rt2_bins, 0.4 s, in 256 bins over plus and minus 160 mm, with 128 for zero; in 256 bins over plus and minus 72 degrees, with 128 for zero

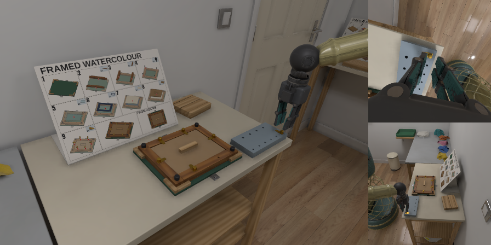R 605 -460 878, 0 1 -100, -100 4 0, 23. Camera 289 323 1316, 63 -58 -52, -65 -76 5

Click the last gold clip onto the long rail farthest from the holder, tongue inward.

0 128 122 119 128 128 128 203
